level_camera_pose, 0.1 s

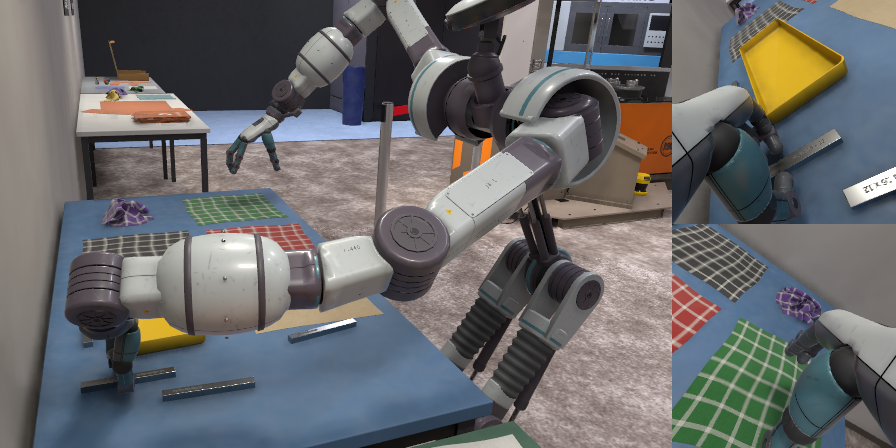R -243 444 1812, 0 100 0, -93 0 -37, 119, tips 21 -14 152, 30 130 154, 6 130 155. L -329 572 823, 0 100 1, 36 1 -93, 14, tips 24 -34 133, 26 -82 135, 8 -54 93. Base. Camera 1433, 1 33 94, 100 -4 0
R439611703500600500407500463119t500500500i500500500m500500500 L418643456500600501536501407014t500500500i500500500m500500500 B500500500

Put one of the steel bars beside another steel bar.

L418644456500600501536501407014
